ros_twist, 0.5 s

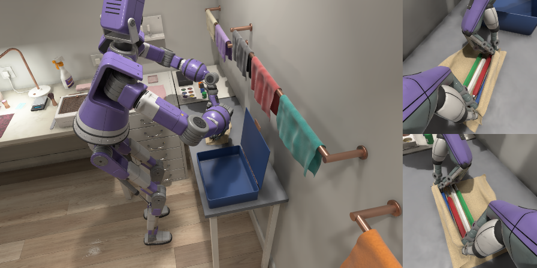R 415 -6 754, -54 0 -84, 64 65 -41, 0, tips 14 38 126, 21 49 125, 4 50 126, -13 47 121. L 412 153 755, -54 -1 -84, -59 71 38, 0, tips 15 -39 125, 22 -52 126, 4 -48 126, -12 -47 122. Base. Camera 232 -1137 1757, 8 75 -65, 99 -16 -6

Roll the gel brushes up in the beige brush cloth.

right_twist: {linear: {x: 0.005, y: -0.001, z: 0.006}, angular: {x: -0.11, y: 0.39, z: -0.10}}
right_gripper: {position: 0.000}
right_thumb: {thumb_x: 0.000, thumb_y: 0.000, thumb_z: 0.000}
right_index: {index_x: 0.000, index_y: 0.000, index_z: 0.000}
right_middle: {middle_x: 0.000, middle_y: 0.000, middle_z: 0.000}
right_ring: {ring_x: 0.000, ring_y: 0.000, ring_z: 0.000}
left_twist: {linear: {x: 0.004, y: 0.004, z: 0.007}, angular: {x: 0.00, y: 0.40, z: 0.00}}
left_gripper: {position: 0.000}
left_thumb: {thumb_x: 0.000, thumb_y: 0.000, thumb_z: 0.000}
left_index: {index_x: 0.000, index_y: 0.000, index_z: 0.000}
left_middle: {middle_x: 0.000, middle_y: 0.000, middle_z: 0.000}
left_ring: {ring_x: 0.000, ring_y: 0.000, ring_z: 0.000}
cmd_vel: {linear: {x: 0.000, y: 0.000}, angular: {z: 0.000}}
